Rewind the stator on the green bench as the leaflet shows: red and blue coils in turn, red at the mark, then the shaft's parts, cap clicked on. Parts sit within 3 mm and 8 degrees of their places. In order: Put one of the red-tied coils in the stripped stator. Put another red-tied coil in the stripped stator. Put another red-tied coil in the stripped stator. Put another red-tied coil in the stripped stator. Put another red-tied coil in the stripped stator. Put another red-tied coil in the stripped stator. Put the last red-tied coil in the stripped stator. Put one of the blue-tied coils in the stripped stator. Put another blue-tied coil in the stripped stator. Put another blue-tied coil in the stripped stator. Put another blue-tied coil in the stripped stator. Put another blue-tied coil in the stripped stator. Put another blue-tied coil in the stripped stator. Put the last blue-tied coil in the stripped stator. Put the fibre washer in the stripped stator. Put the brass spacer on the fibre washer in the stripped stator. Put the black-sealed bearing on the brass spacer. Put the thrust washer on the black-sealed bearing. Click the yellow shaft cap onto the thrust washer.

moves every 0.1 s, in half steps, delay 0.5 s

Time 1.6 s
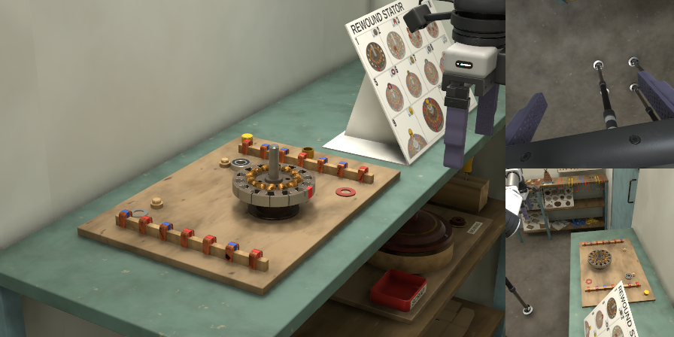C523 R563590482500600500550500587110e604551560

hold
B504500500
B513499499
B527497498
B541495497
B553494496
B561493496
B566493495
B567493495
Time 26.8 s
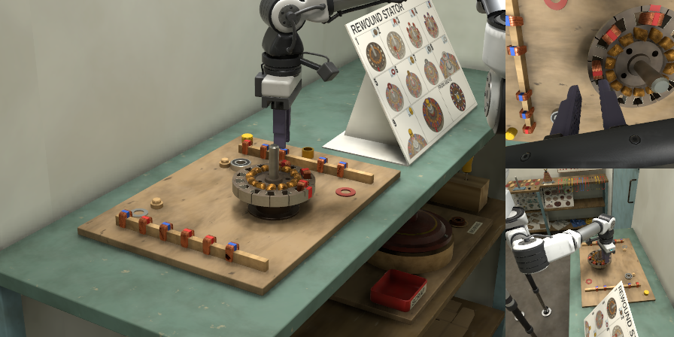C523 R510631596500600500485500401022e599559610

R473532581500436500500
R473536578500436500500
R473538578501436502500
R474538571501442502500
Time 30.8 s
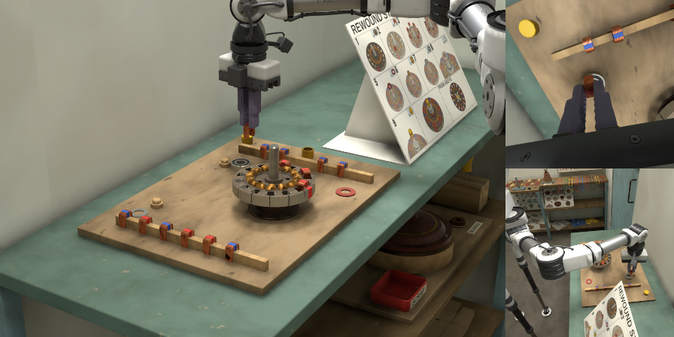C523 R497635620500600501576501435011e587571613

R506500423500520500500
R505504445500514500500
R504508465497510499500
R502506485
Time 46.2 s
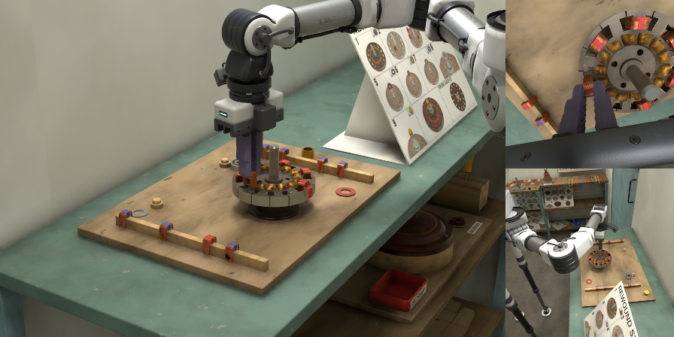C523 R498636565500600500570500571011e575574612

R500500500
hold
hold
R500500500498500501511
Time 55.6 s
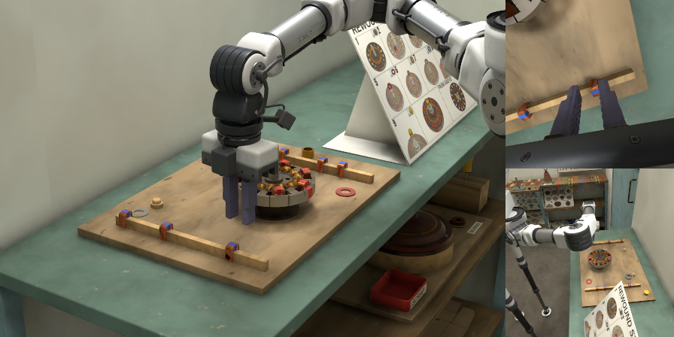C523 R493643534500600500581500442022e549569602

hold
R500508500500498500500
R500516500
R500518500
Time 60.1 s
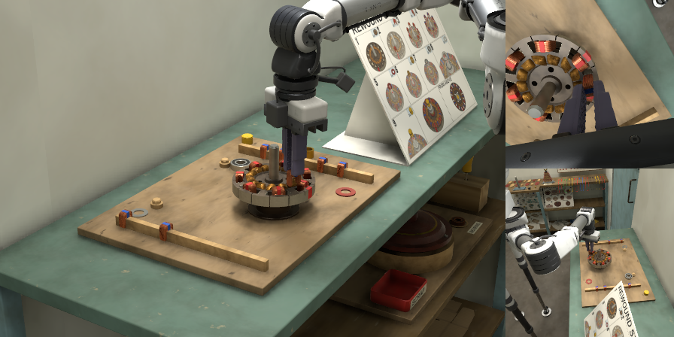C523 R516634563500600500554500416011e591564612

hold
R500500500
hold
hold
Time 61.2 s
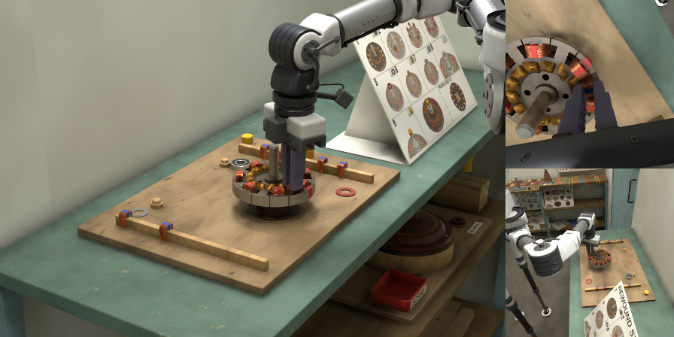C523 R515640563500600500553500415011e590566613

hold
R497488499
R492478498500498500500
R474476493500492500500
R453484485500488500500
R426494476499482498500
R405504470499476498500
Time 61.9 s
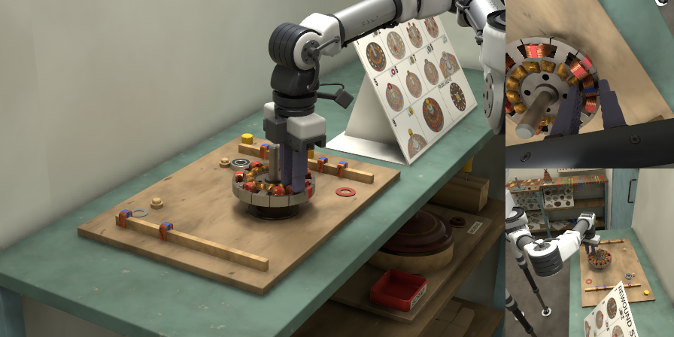C523 R515639563500600500553500415022e590566612

R394512467500472500500
R391520465501472502500
R389524466499472503500
R389528466498472501500
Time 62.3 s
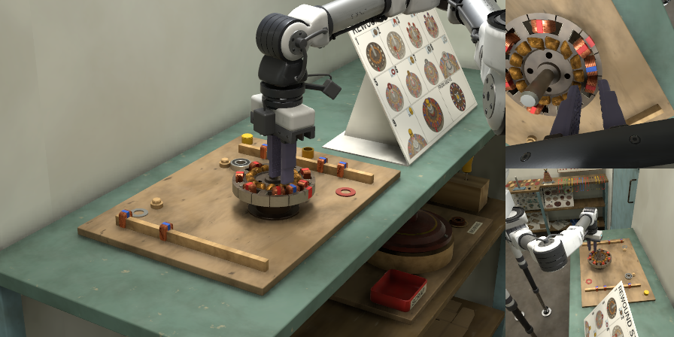C523 R507636561500600500560500420022e581565611

R398530469500474500500
R414530472501476502500
R438526480501484502500
R460522489501490502500
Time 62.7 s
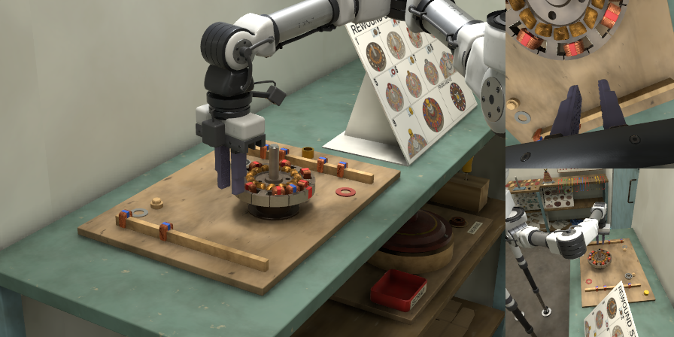C523 R485639554500600500574500433022e558569606

R482514497
hold
hold
hold
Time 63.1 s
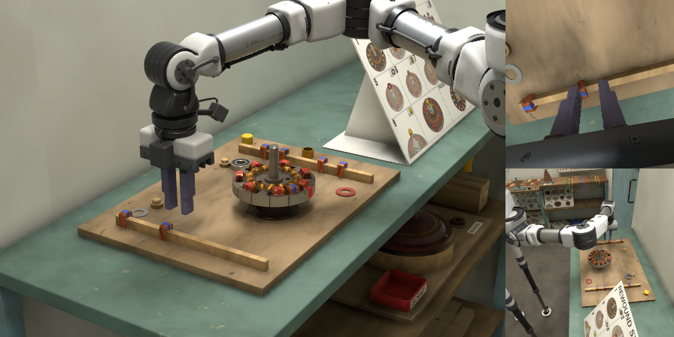C523 R467645548501600500584500445022e542574598

hold
R500508500500498500500
R499514498
R499518498
R498514501
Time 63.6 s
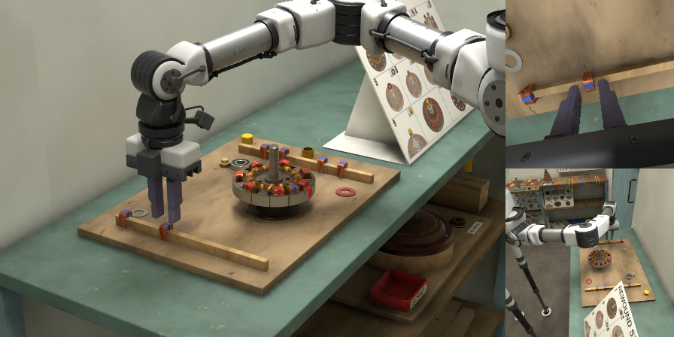C523 R465646548500600500585500447022e540575597

R500508500
hold
hold
R500500500500500500478
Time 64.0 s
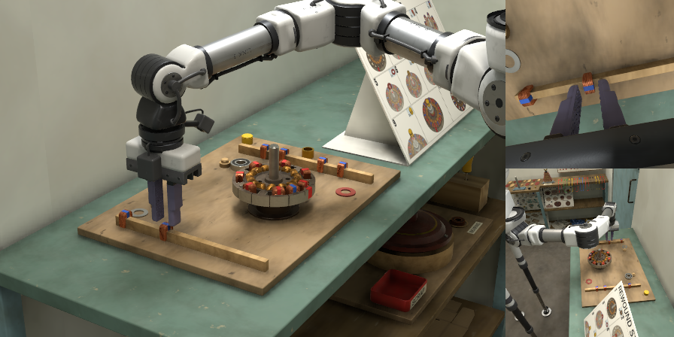C523 R465649548500600500585500448022e540576597

hold
hold
hold
hold
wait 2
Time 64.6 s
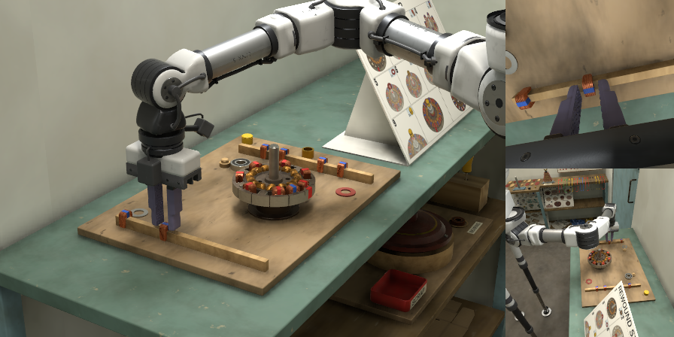C523 R465650548500600500585500448022e540577597

hold
R500482500
R501462502
R507450503500506500500
R515454505500514500500
R528458511500528500500
R540462515500540500500
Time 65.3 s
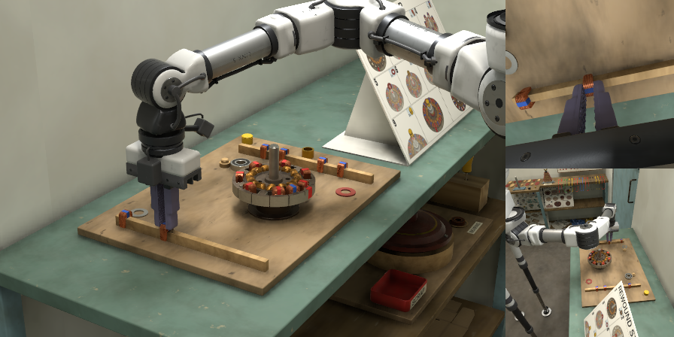C523 R465649548500600500585500448011e540577597

R552466519498552501500
R560472521500560500500
R564478523499564498500
R564480523499564498500
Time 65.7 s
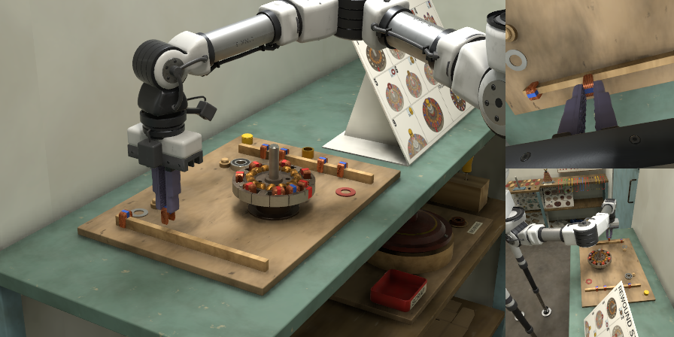C523 R467640549500600500582500442011e543571598

R563486524499564498500
R563490524500564500500
R563496522500564500500e564482516
R563498522500564500500e562484513
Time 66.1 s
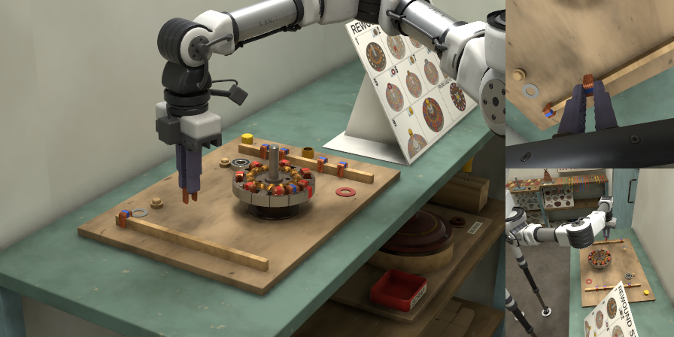C523 R478634552499600500555501416011e554565603

R558504520500558500500
R548506520500550500500
R535510514499536498500
R522508510499524498500
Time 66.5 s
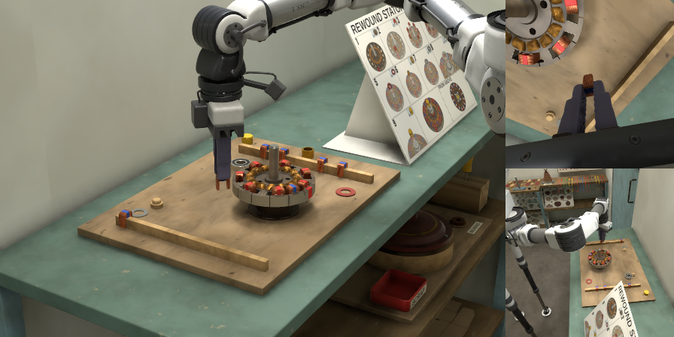C523 R490631557499600500513500401011e568560607

R511506503
R503502501
hold
hold
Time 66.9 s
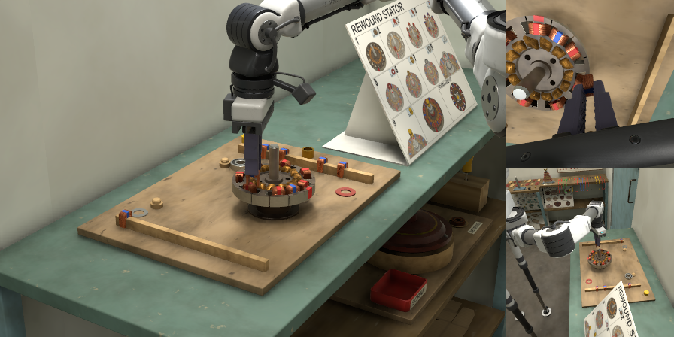C523 R501632561499600500475500403011e578557609

R500510500
R499520503500502500500
R499526503
R500524500
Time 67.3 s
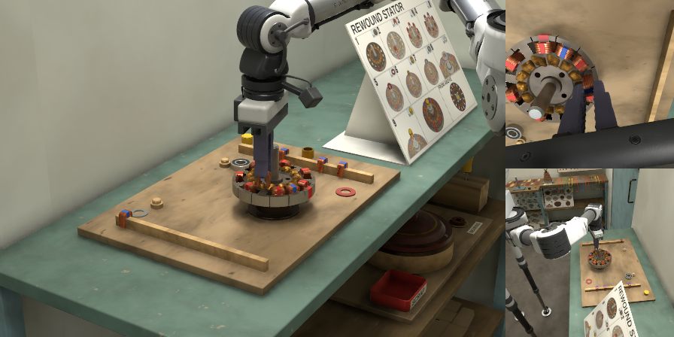C523 R503633562500600500468500405011e579557609

R500522500
R500518500
R500512500
hold
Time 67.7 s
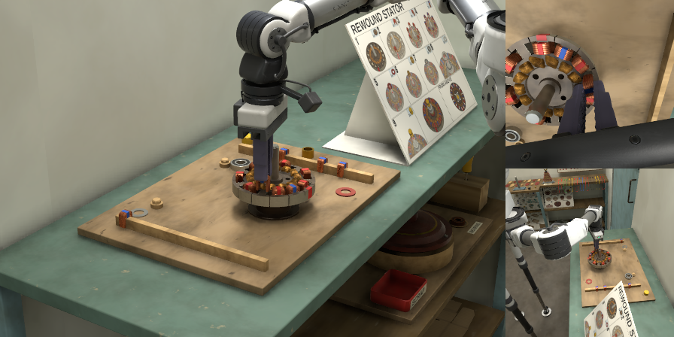C523 R503636562500600500467500406011e579559609

hold
R500500500500500500511
hold
hold
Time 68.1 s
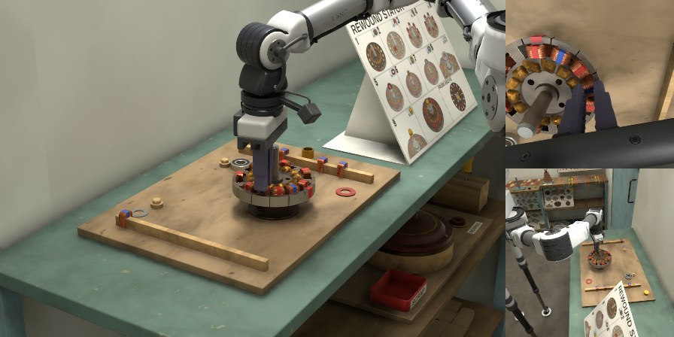C523 R503640562500600500467500405011e578560610

hold
hold
hold
hold
hold
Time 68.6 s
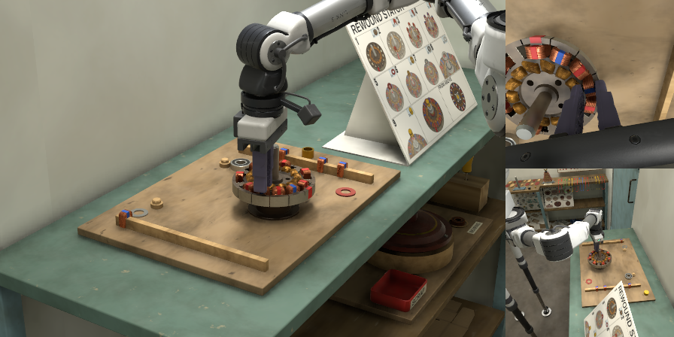C523 R503640562500600500467500405022e578560610

R500496500
R497490499500498500500
R490486499500494500500
R480486498500486500500
R460488497500472500500
R441490497500458500500
R421496495500446500500
R412504496500440500500
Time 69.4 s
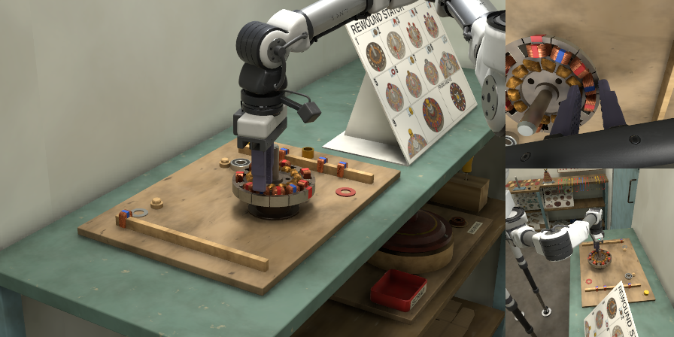C523 R503638562500600500469500405022e578560609

R407510495502438499500
R407514495500436500500
R407518495501436502500
R407522495501436502500
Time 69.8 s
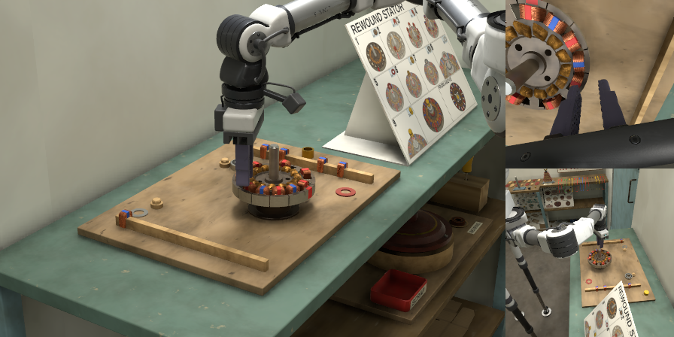C523 R492636561500600499495499400022e568562608

R407522495501436502500
R410524495500436500500
R417522495498442501500
R427520496499450503500
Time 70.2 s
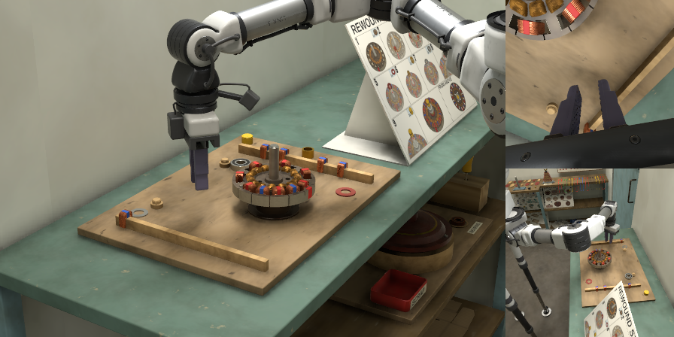C523 R473639561501600500538499408022e552568603

R447518498501464502500
R467514500501478502500
R486508500501490502500
hold
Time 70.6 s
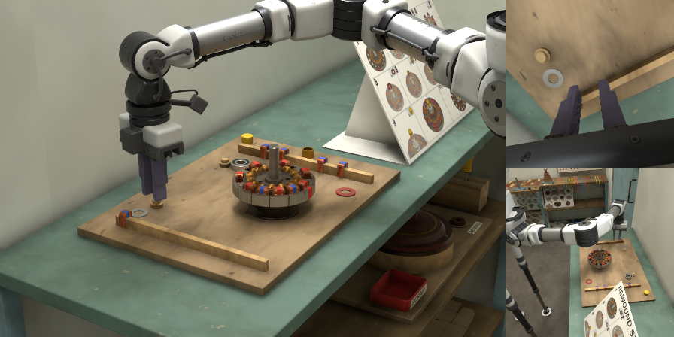C523 R455643559501600500574499432022e537575595

R500500500
R500500500500500500500
hold
hold
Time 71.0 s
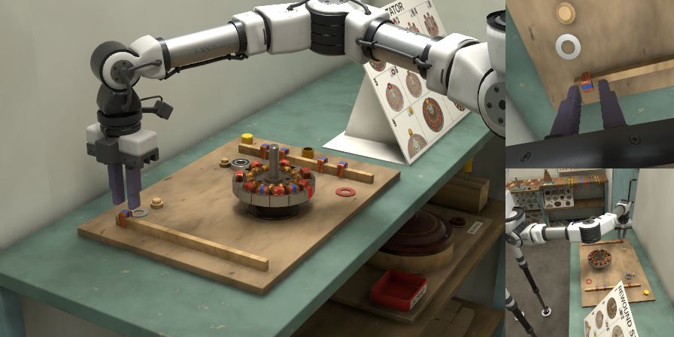C523 R447646559500600500585500447022e532578590

R498508501
R498514501500498500500
R498518501
R499512498
R499508498
hold
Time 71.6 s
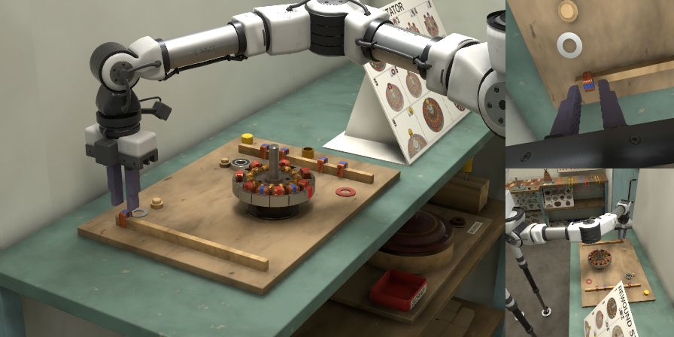C523 R447646559500600500585500447022e531578590

hold
R500500500500500500478
hold
hold
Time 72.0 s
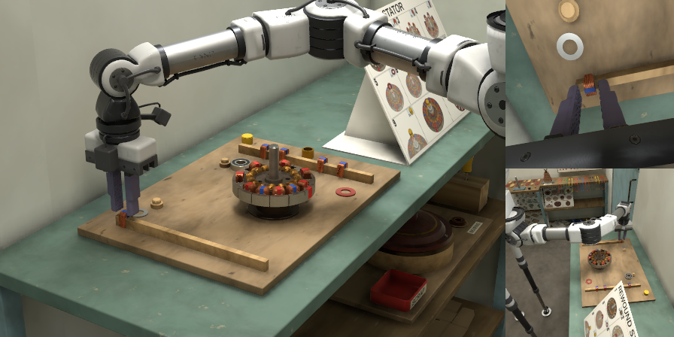C523 R447649559500600500585500448022e531580590

hold
hold
hold
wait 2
R500480500
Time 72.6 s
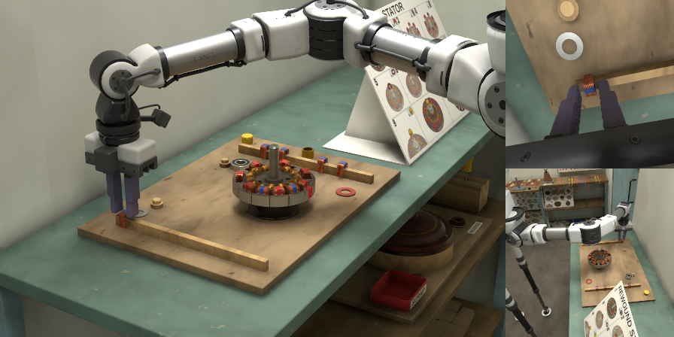C523 R447650559500600500585500448018e531580590

R503462501
R512450504500494500500
R526452507500486500500
R552458515500472500500
R576462519500458500500
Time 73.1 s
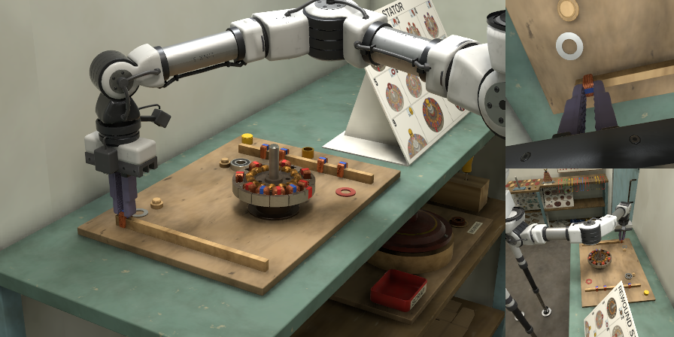C523 R447649559500600500585500448011e531579590

R599468525499448498500
R611474527499440498500
R618482530499436498500
R618486530499436498500
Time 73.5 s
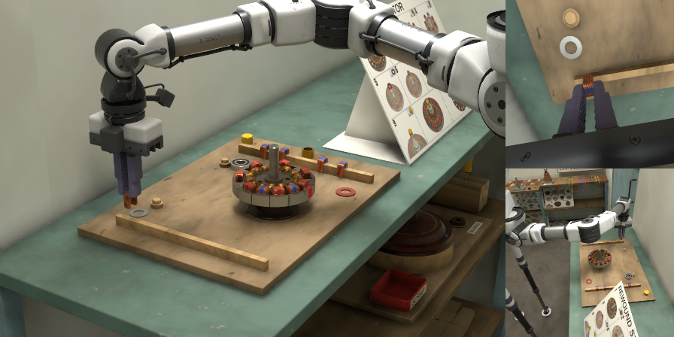C523 R452639560500600500590501457011e536574594

R608488529501442497500
R593494524501450497500
R567502517499464498500
R542508511499476498500
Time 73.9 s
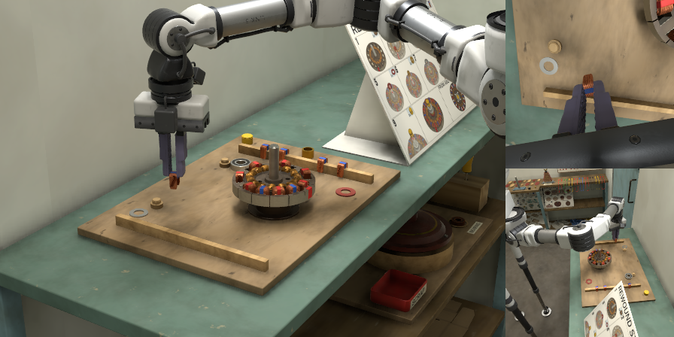C523 R473634566499600500600501495011e555570605

R519506504
hold
hold
R500500500
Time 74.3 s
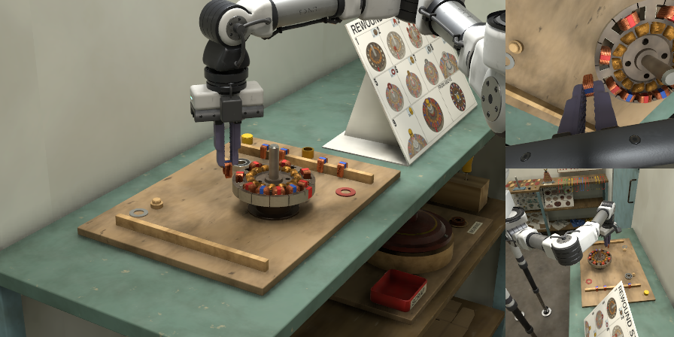C523 R492632570500600500596500529011e573570611

hold
R500506500
R500514500
R500522500
R500526500
